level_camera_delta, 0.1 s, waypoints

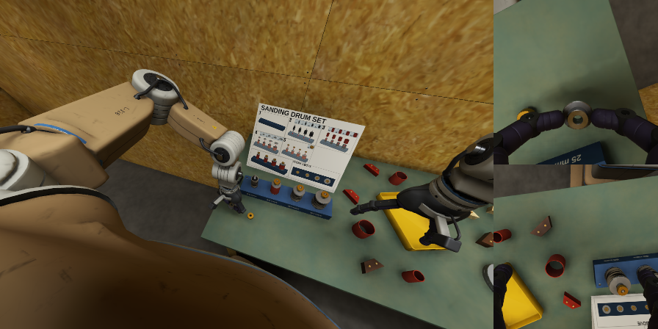R 338 397 130, 0 100 0, -88 0 47, 126, tips 0 -74 146, 0 74 147. L -58 604 271, -1 100 -1, -77 0 64, 23, tips 0 22 131, 0 -18 131. Base. Head 28 51. Camera 658, 0 78 62, 100 0 0

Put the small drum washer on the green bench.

R500500499500500500500 L500542500501505499485t500494497i500510495 E498500
